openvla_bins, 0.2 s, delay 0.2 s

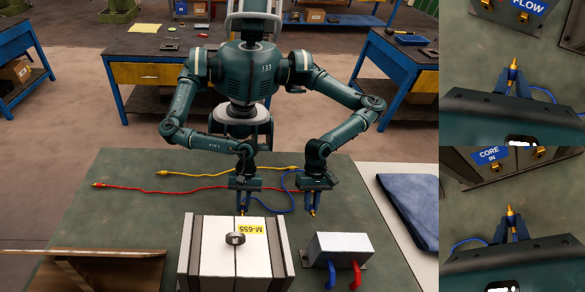R 80 214 858, -6 97 25, -100 -7 4, 18. L 316 211 851, 0 96 28, -100 2 -6, 18. Base. Camera 1639, 2 -74 -67

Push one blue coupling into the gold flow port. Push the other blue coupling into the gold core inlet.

128 139 121 128 127 127 0 128 138 121 130 128 129 0 128 128 128
